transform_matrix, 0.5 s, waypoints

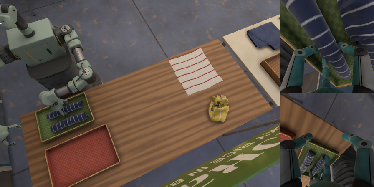R 545 -336 155, 0 0 -100, -100 0 0, 89, tips 0 -52 147, 45 26 147, -45 26 147. L 447 -38 34, 0 0 -100, 100 1 0, 44, tips 0 39 148, 18 -18 144, -18 -18 144. Base. Camera 992 339 1203, -34 16 -93, 41 91 1
right matrix: 0.005 -1.000 0.001 0.545 -1.000 -0.005 -0.003 -0.336 0.003 -0.001 -1.000 0.155; gripper: 0.089; thumb: 0.000 -0.052 0.147; index: 0.045 0.026 0.147; middle: -0.045 0.026 0.147
left matrix: -0.007 1.000 -0.003 0.447 1.000 0.007 -0.002 -0.038 -0.002 -0.003 -1.000 0.034; gripper: 0.044; thumb: 0.000 0.039 0.148; index: 0.018 -0.018 0.144; middle: -0.018 -0.018 0.144
base: 0.000 0.000 0.000

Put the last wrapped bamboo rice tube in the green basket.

right matrix: -0.003 -1.000 0.000 0.545 -1.000 0.003 -0.001 -0.336 0.001 0.000 -1.000 0.155; gripper: 0.088; thumb: 0.000 -0.053 0.146
left matrix: -0.001 1.000 0.002 0.447 1.000 0.001 -0.002 -0.038 -0.002 0.002 -1.000 0.033; gripper: 0.089; thumb: 0.000 0.054 0.146; index: 0.047 -0.026 0.147; middle: -0.047 -0.027 0.146
